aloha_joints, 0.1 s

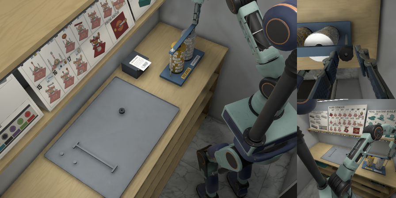R joints -15 47 -26 63 19 74 123, 650 20 256, 0 0 -100, 75 -66 0, 39. Torso joints 386. Base. Camera -438 731 1252, 55 -22 -81, -37 -93 0
[-0.268, 0.820, -0.450, 1.105, 0.334, 1.286, 2.139, 0.28, 0.386, 0.000, 0.000, 0.000]

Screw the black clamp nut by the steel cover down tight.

[-0.219, 0.804, -0.350, 1.107, 0.257, 1.271, 1.692, 0.28, 0.386, 0.000, 0.000, 0.000]
